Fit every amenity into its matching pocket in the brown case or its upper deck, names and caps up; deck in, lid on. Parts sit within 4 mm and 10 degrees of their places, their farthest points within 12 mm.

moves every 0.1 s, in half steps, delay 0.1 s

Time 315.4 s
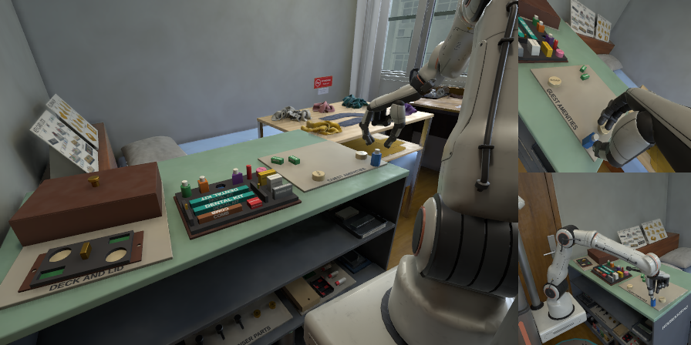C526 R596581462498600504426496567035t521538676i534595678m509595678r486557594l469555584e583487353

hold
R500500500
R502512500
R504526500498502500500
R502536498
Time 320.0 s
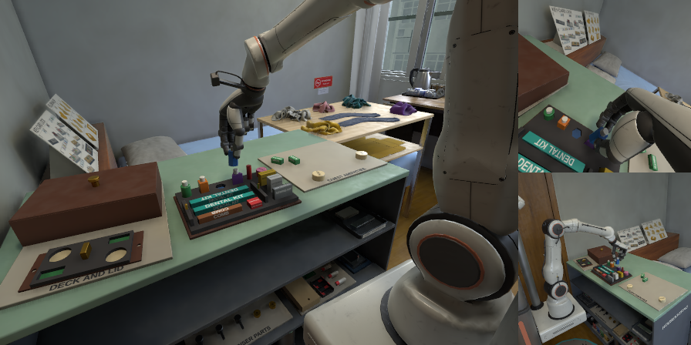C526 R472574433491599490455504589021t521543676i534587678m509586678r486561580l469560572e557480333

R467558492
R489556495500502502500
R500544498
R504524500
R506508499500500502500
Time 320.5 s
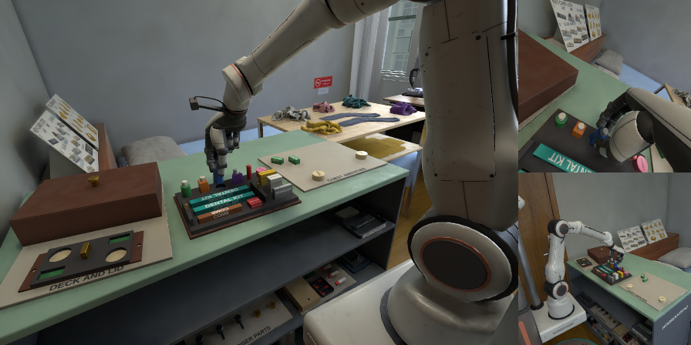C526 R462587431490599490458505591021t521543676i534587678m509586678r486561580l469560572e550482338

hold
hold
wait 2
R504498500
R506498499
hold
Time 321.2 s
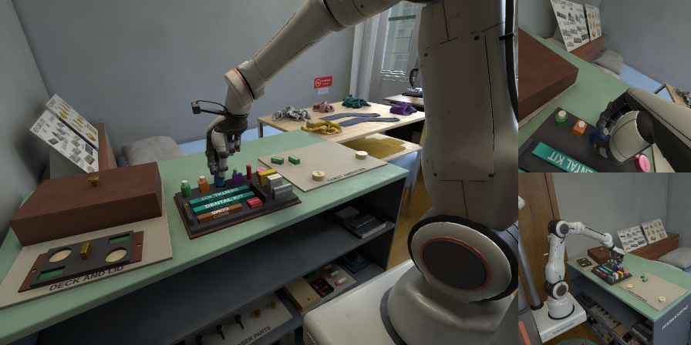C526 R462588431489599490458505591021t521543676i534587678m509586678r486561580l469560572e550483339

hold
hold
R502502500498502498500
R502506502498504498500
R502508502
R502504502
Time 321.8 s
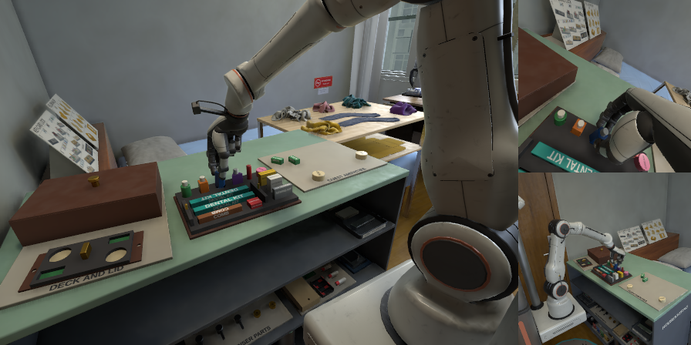C526 R463589432490599489459506591021t521543676i534587678m509586678r486561580l469560572e550483339

R504502502
R506500503
R504500500506500495500
R499502494511500493500
R495502491515500490500
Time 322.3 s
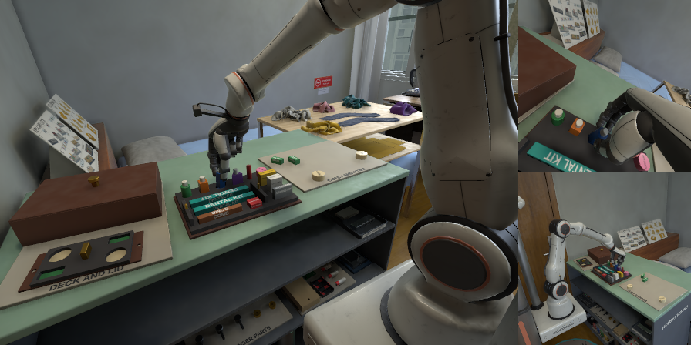C526 R464590432491599490459505591021t521543676i534587678m509586678r486561580l469560572e549483339

R497504490515500490500t503512497
R497506490511500493500
R497506492509500495500
R500504496
hold
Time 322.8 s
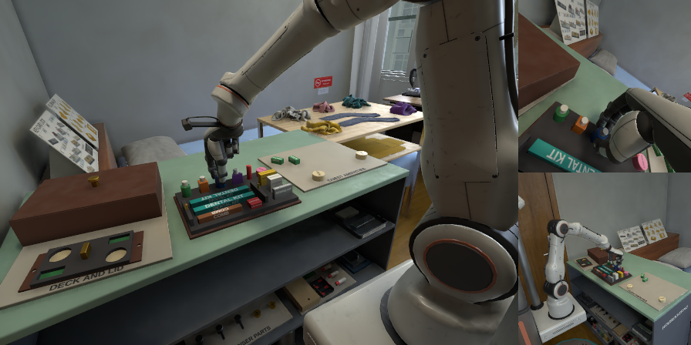C526 R462592431498600502460498592021t522543676i534587678m509586678r486561580l469560572e548483337

hold
hold
Rt501506499i499496499m500498499
R502500500t500501500i500499500m500499500
Rt500499500i500501500m500501500
R502498498t500499500i500502500m500502500
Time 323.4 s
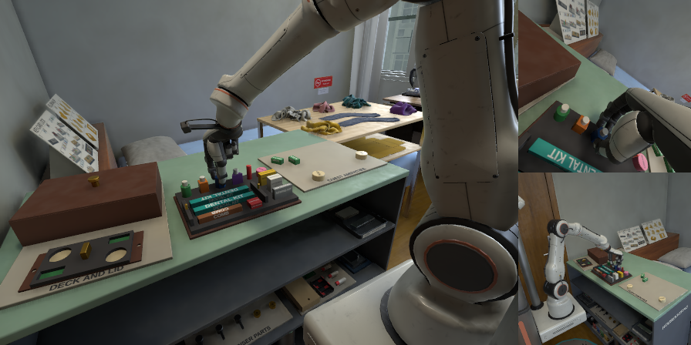C526 R462592431498600502460497591023t522542677i534587679m509586678r486561580l469560572e548483337

Rt500498500i500503500m500503500
Rt500498500i500503500m500503500
Rt500494500i500508500m500508500r500497504l501497503
Rt500496500r500496505l500498504
Rt500498500i499504500r500497509l501497508
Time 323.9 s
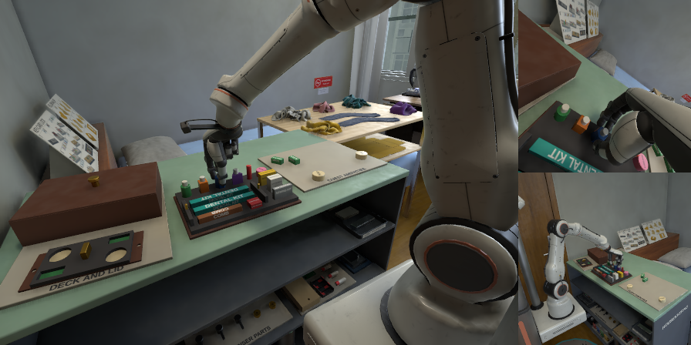C526 R462592430498600502460497592031t522539677i534592679m509591678r486560580l469559573e548483337

Ri499501499r500499506l500499504
R502494500l502497505
R502470498r500500503l501499504
R497444494500496500500r500500503
R483432478500486500500r500500503
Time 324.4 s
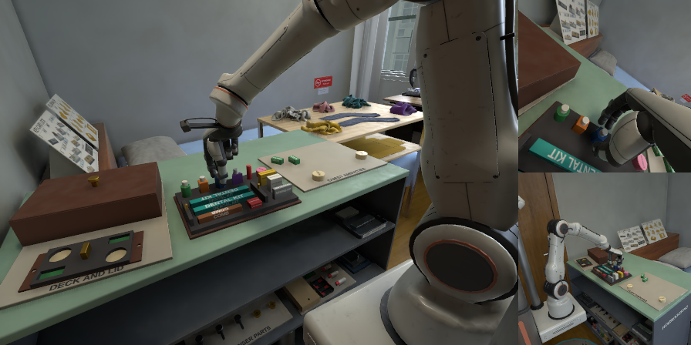C526 R462590430498600502460497592038t522537677i533596678m509596678r486557589l470555581e549482337

R465438460500476500500t500503500i500498500m500497500r500500503l500501502
R454454445500468500500t500506500i500496500m500495500
R449474439500464500500l500500501
R447488438500464500500t500505500i500496500m500495500
R447496438500464502500t500504500i500496500m500496500
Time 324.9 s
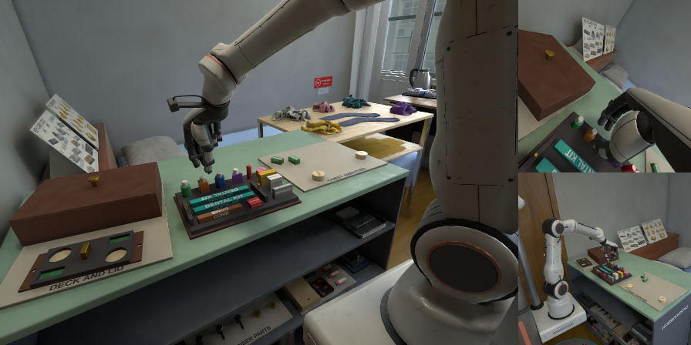C526 R453577419498600503440497580029t522542677i533593678m509592678r486557594l470556584e552481331

R447498438498462502500i500496500
R447500438498462502500i500501500
R447500438498462502500t500505499i500499500m500497499r500500499l501500499
R447500438498464502500t500501500i500501500m500499500r499500500l501500500
R445498438498464504500t499499500i500497500
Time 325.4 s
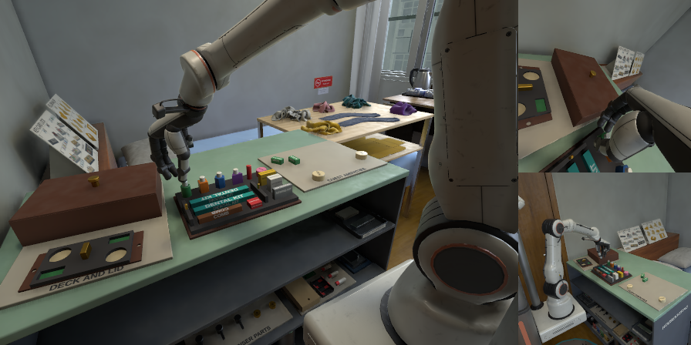C526 R438576403498600503416496555021t522546677i533590678m509588678r486557594l470555584e550481331

R447498440498464504500r500500501l500500501
R449500437496462502500m500501500
R447500438496462502500
R447500438498464502500
R447498440498464502500
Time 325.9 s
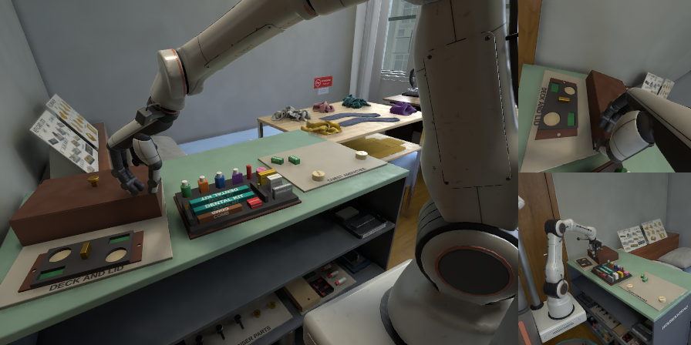C526 R423576386496600502403496523021t521545677i533587678m509588678r486557594l470555585e544483333

R447500438498462502500
R447500438498462502500
R447504438496464502500
R447510440496464502500
R452528445498468502500
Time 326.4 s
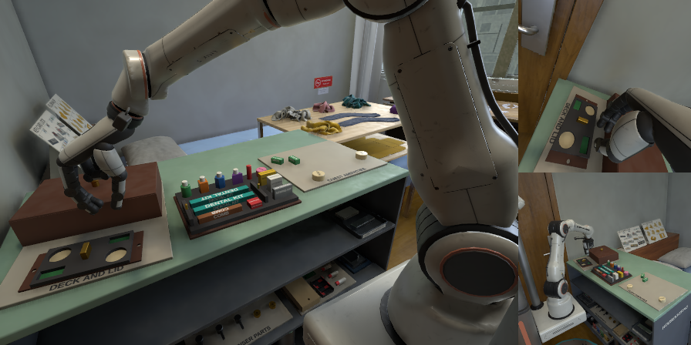C526 R408576369496600501401496488021t521545677i533587678m509588678r486557594l470555585e533487335

R458542450498472502500
R476552468496482502500
R493550489
R502534498498498502500
hold
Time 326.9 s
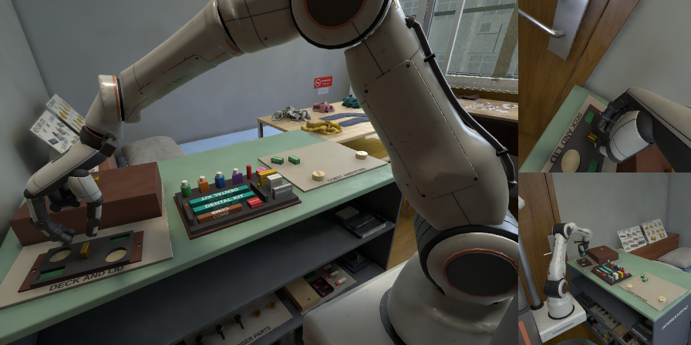C526 R398587359495600499405495468021t521545677i533587678m509588678r486557594l470555585e522493338

hold
hold
R502512500
R500526500t500503500i500498500m500497500
R502532500t500505500i500496500m500495500
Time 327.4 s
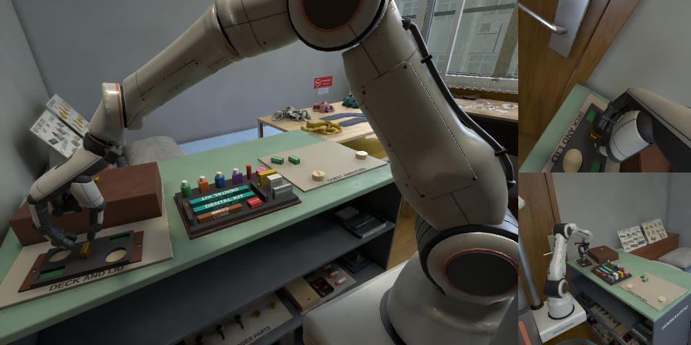C526 R398589359494600499406494468021t521545677i533587678m509588678r486557594l470555585e522493338

R502526498t500505500
R504516500t500505500i500496500m500495500
R502504500t500505500i500496500m500495500
R502498500t500505500i500496500m500495500
Rt500501500i501500500m500499500
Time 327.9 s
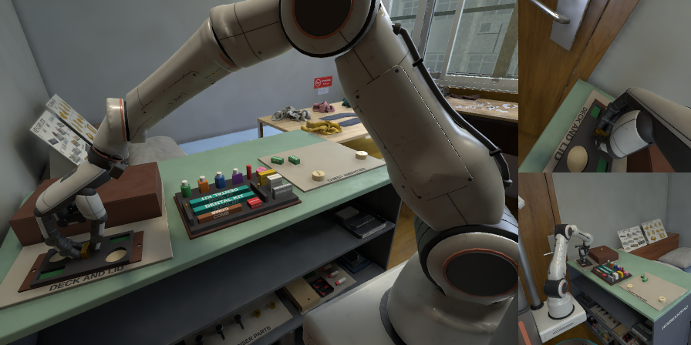C526 R398595359495600499406494468010t521551677i534582678m509582678r486557594l470555585e520495339

Rt501506497i500499499m499498498r500500499l500500499
Rt501511496i499497498m499496497r500500496l501500496
Rt501514495i498494498m499494497
Rr500500496l501501496
Rr500500496l501501496
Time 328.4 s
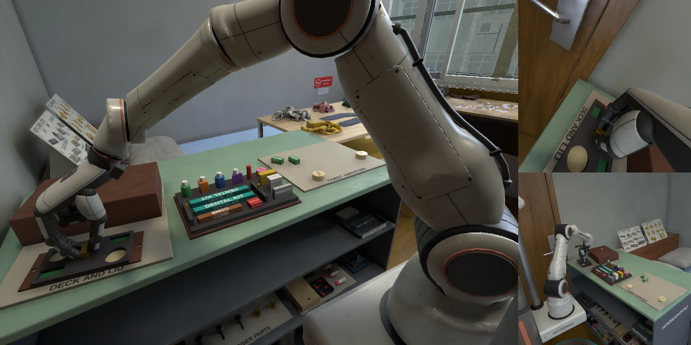C526 R398596359495600499406494468007t521553676i533581678m509581678r486557590l470555581e520495339

Rr500500496
Rr500501496l501501497
Rr500501496l500501497
R502492500
R502470500t501512497r499501496l500501497
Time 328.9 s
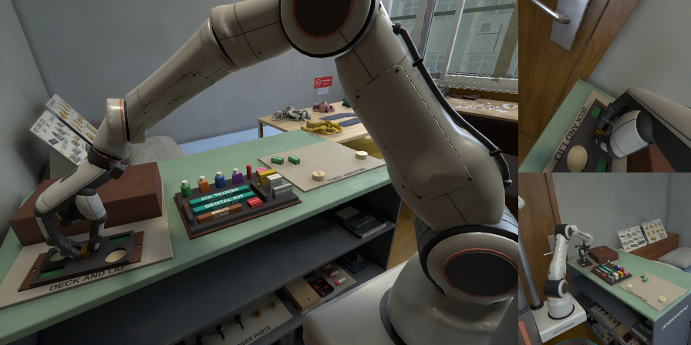C526 R398596359495600499406494468007t521553676i533581678m509581678r486558585l470557576e520495339

R506442501
R521420512r499501497l500501497
R543416523500498500500
R565432537500496500500r500502498l500501499
R582454549500496498500
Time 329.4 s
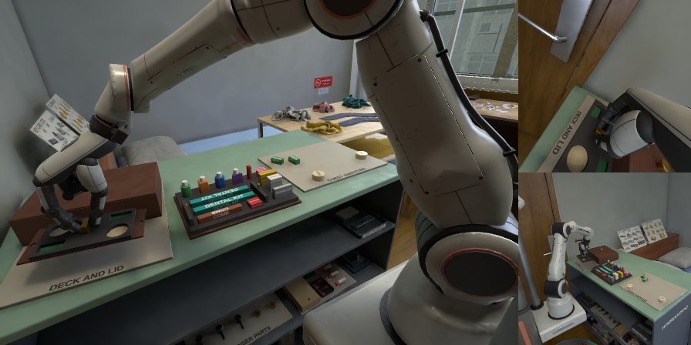C526 R404579363494600499406494467007t521553677i533582678m509581678r486558580l469559573e526491338

R593476556500496498500
R595488556500494498500r499502499
R595494558500494498500
R595496558500494496500
R597496558500494496500
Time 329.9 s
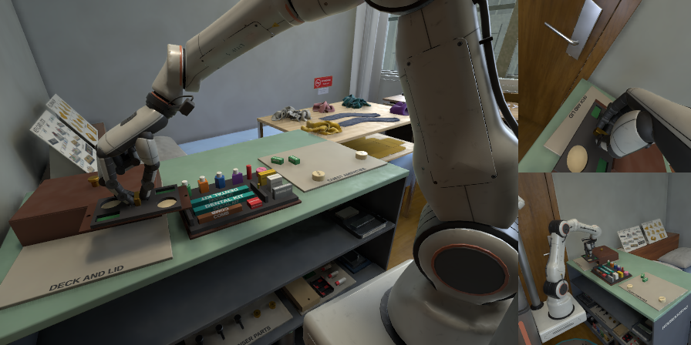C526 R425574376493600499407493463007t521553677i533582678m509581678r485561579l469559572e540485337

R597496556500494496500
R597496558500494496500
R595498558500494498500
R597498558498494498500
R593502554498494496500
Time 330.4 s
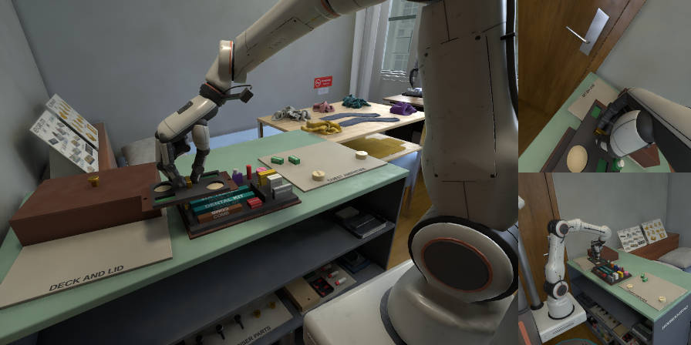C526 R453573393493600499410493458007t521553677i533582678m509581678r485561579l469559572e550482338

R580514547500496496500
R565526537500496496500
R543536521
R519540510
R506526501
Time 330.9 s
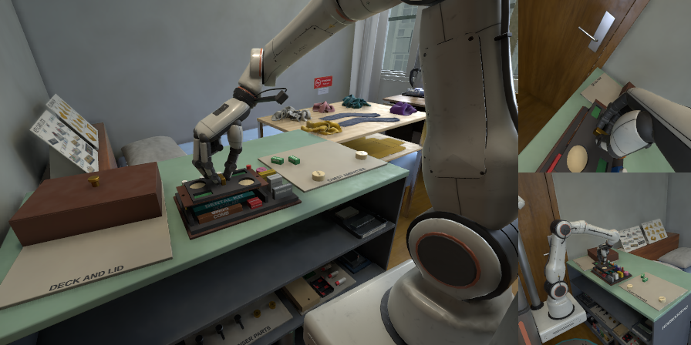C526 R470579403494600498411494455007t521553677i533582678m509581678r485561579l469559572e553483341

hold
hold
R502498500
hold
R502502500
R502504500502498500500
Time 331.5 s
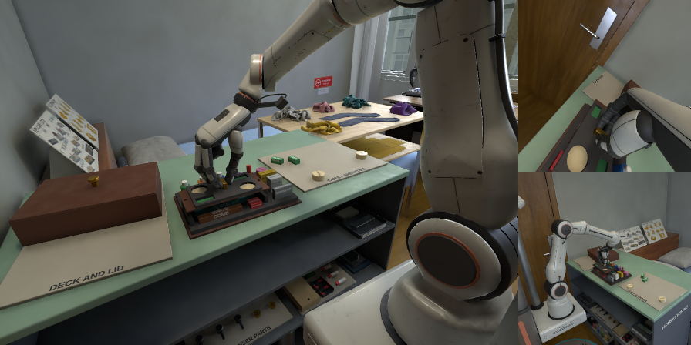C526 R470582403495600498411495455007t521553677i533582678m509581678r485561579l469559572e552483343

R502512500
R502518498
R502522498
R502518500
R502510500
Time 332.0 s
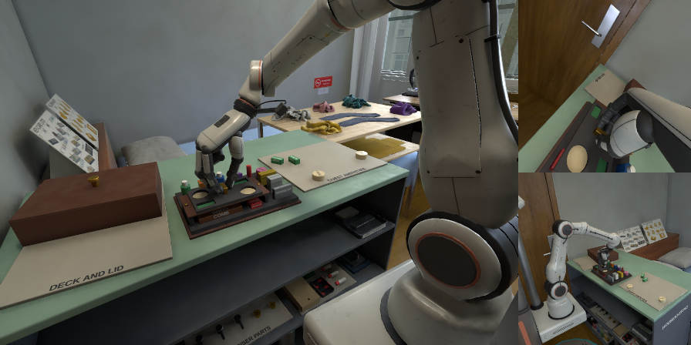C526 R470586403496600499411495454007t521553677i533582678m509581678r485561579l469559572e551484344

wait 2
R502500500t500509497i499496498m500495498
Rt500503499i500498499m500498499
Rt500499500i500501500m500501500
Rt500499500i500501500m500502500
Rt500498500i500502500m500502500
Rt500498500i500503500m500503500
Rt500494500i500505500m500504500r500499502l500499502
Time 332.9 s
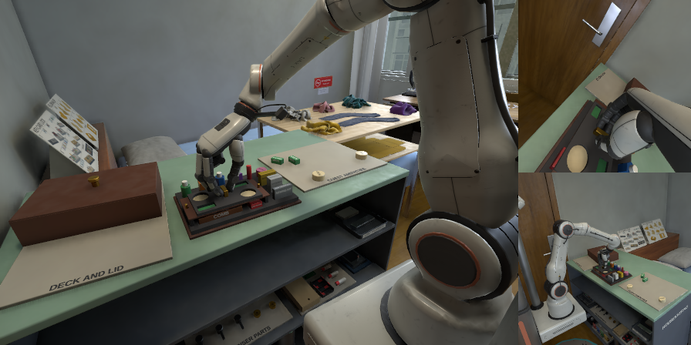C526 R470588403495600499411495454010t521551677i533583678m509583678r485561579l469559572e551484345

Rt500493500i500504500l500500504
R502494500i500501500r500497508l501497507
R504474504500504500500t501495500r500498505l501499504
R507452509500510500500t501499500r501496506l501497507
R514454519500522500500t500501500r501497505l501499505
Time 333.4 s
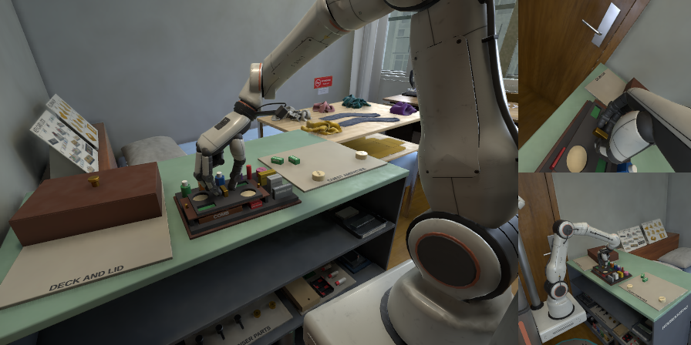C526 R470587403496600499411496454021t521544677i533587678m509587678r485559585l469557578e551484344

R519472528500532500500t500498500i500504500m500504500l501498504
R522488534500536500500t500496500i500506500m500506500r500500503l501500502
R522494536500538500500t500496500m500505500
R522498534500538500500r499501502l500500501
R522498534502538500500l500500501
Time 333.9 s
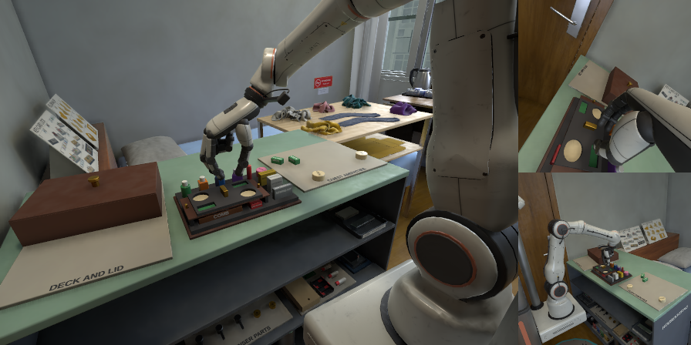C526 R474579410495600499403495478028t521541676i533591678m509591678r486555591l470555584e556482339

R522500534502538500500r500501502
R522500534502536502500
R522502534502536500500r500501501
R522502534502538500500
R522502534502538500500
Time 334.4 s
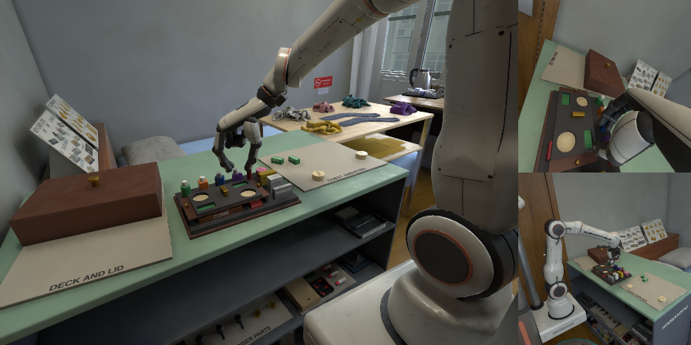C526 R480579421495600500402495517031t521540676i533593678m509593678r486557594l470556585e559480334

R522502534502536500500
R520500534502536498500
R520502536504538498500
R522502536504538500500
R522502534502538500500
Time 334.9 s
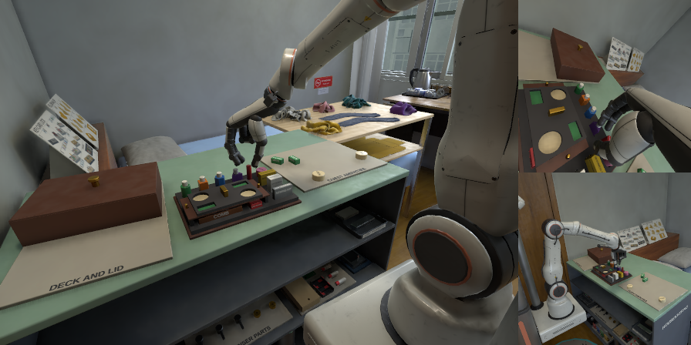C526 R485580431496600502414495550031t521540676i533593678m509593678r486557594l470556585e561480331

R522502534502538498500
R520502534502538498500
R520502534502536498500
R520502536502536498500
R520502536502538498500
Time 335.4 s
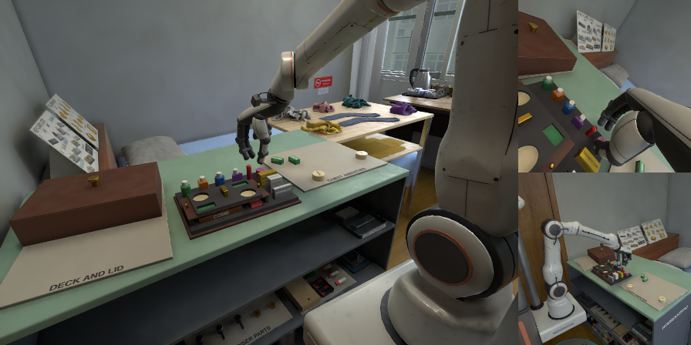C526 R491581441496600503437496577031t521540676i533593678m509593678r486557594l469556585e561480331

R520502534502538498500
R520502534504536498500
R522502536504538498500
R522502536502538498500
R520502536502536498500
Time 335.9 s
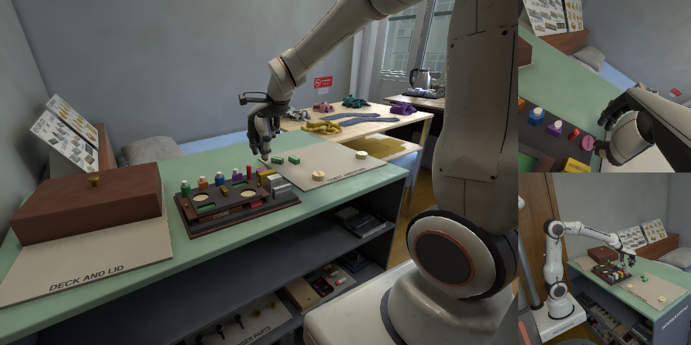C526 R496582451498600504468495594031t521540676i533593678m509593678r486557594l469556585e559480334

R520500536502538498500
R522502534502538498500
R522502536502538498500
R520502536502538498500
R520502536502538498500
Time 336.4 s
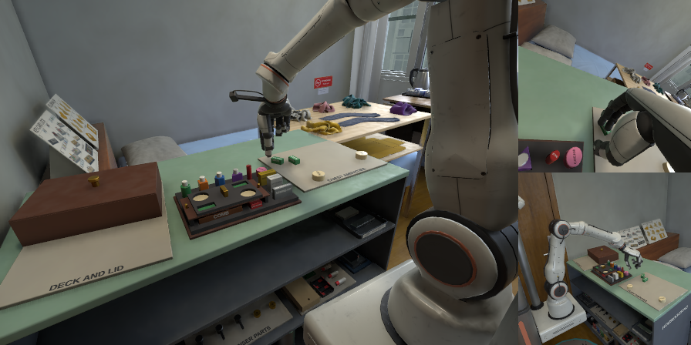C526 R502582460499600504502496600031t521540676i533593678m509593678r486557594l469556585e554482341

R520504536500538498500
R520506534500538498500
R520508534502538498500
R520512534502538498500
R520518534500534496500
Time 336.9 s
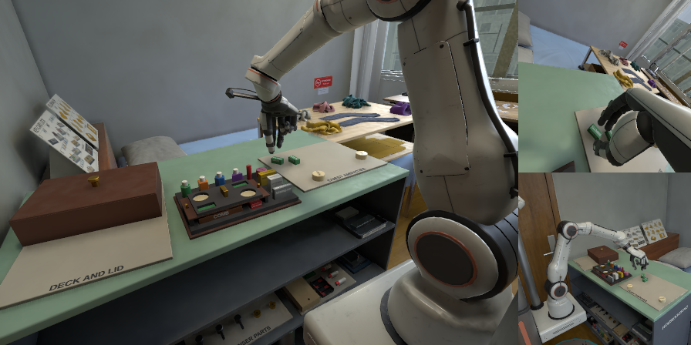C526 R507584470500600504537496593031t521540676i533593678m509593678r486557594l469556585e548487351

R517530526500526498500
R512540515500518498500
R507526505502510498500
hold
hold
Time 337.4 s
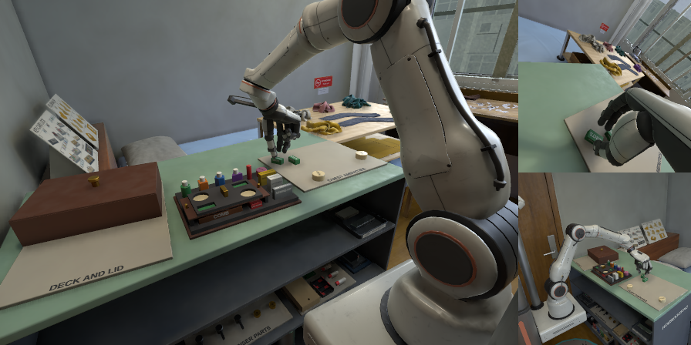C526 R510592477502600503557496582031t521540676i533593678m509593678r486557594l470556585e543492360

hold
R500514498
R498526496498500502500t500502500i500499500m500497500
R500530496t500505500i500497500m500495500
R502522498m500495500
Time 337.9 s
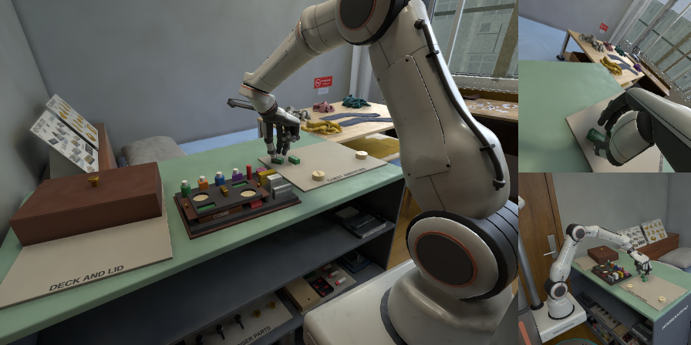C526 R510595476501600503557496582030t521540676i533593678m509592678r486557594l470556585e542493361

R502514498t500504500i500496500m500495500
Rt500504500i500496500m500495500
R502500500m500495500
Rt500499500i500496500m500500499
Ri500496500m500501499
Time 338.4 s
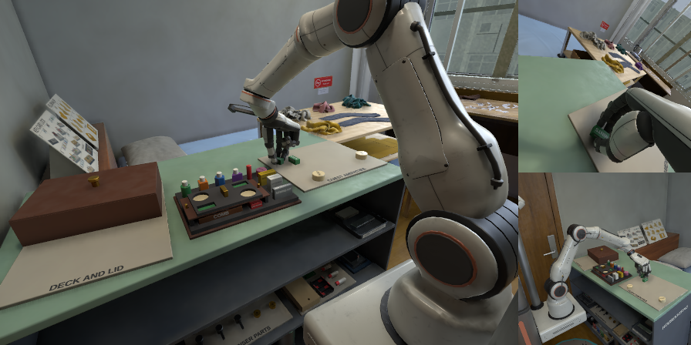C526 R510598476501600503557497582019t522545677i533587678m509585679r486557594l470556585e542494362

Rt500502499i500501500m500498499
Rt500508498i500500499m500496499r500500499l501500499
Rt501512497i500499499m500494498r500500496l501500496
Rt501513497i499496499m500494498
Ri499495499r500500496l501501496
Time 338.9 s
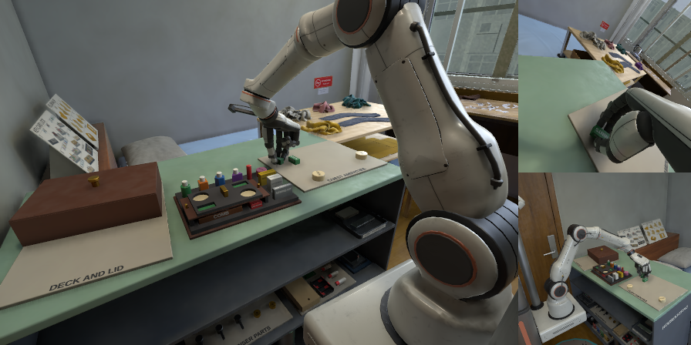C526 R510598476501600503557497582018t522546676i534587677m509585678r486557593l470556584e542494362

R502494498m499493498r500500496l501501496
R502470498t500510498r500500496
R499444494500498500500t500510497r500501496l500501497
R489426475500486500500r500501496l500501497
R477430454498474502500
